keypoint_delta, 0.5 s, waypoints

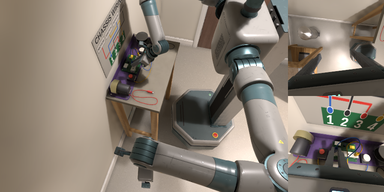R -112 930 746, -63 75 21, 31 -1 95, 14. L -24 778 107, 0 100 0, 5 0 100, 128. Base. Camera 1874, -5 88 48, 100 5 0

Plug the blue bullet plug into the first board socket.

R509524496485480520477480493 L500500500500500500500500500 B500500500
